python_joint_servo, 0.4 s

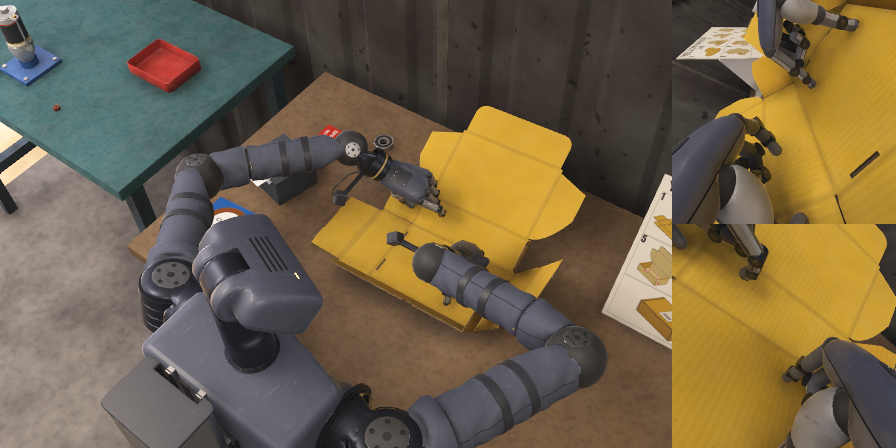R joints 86 26 -100 109 43 -79 92, 536 -35 15, 5 1 -100, 100 0 5, 61, tips 5 -10 122, 14 87 128, 7 45 63, -10 42 56, -22 42 51. L joints 76 43 -83 82 118 -41 -74, 628 113 39, 37 -22 -90, -3 97 -24, 41, tips 16 -8 118, 15 -86 118, 6 -43 74, -10 -40 66, -21 -39 59. Torso joints 559. Base. Camera -281 -552 1370, 44 46 -77, 64 -77 -9
right.servo_j([1.505, 0.452, -1.740, 1.906, 0.743, -1.375, 1.603])
right.gripper.move(0.061)
right.move_thumb(0.005, -0.010, 0.122)
right.move_index(0.014, 0.087, 0.128)
right.move_middle(0.007, 0.045, 0.063)
right.move_ring(-0.010, 0.042, 0.056)
right.move_little(-0.022, 0.042, 0.051)
left.servo_j([1.325, 0.754, -1.457, 1.431, 2.058, -0.709, -1.284])
left.gripper.move(0.041)
left.move_thumb(0.016, -0.008, 0.118)
left.move_index(0.015, -0.086, 0.118)
left.move_middle(0.006, -0.043, 0.074)
left.move_ring(-0.010, -0.040, 0.066)
left.move_little(-0.021, -0.039, 0.059)
torso.move(0.559)
base.move(0.000, 0.000, 0.000)

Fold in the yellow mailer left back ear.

right.servo_j([1.474, 0.444, -1.761, 1.873, 0.726, -1.349, 1.606])
right.gripper.move(0.046)
right.move_thumb(0.015, 0.003, 0.127)
right.move_index(0.015, 0.089, 0.128)
right.move_ring(-0.010, 0.041, 0.057)
right.move_little(-0.021, 0.041, 0.052)
left.servo_j([1.327, 0.858, -1.466, 1.562, 2.047, -0.698, -1.240])
left.move_thumb(0.015, -0.008, 0.116)
torso.move(0.558)
base.move(0.000, 0.000, 0.001)
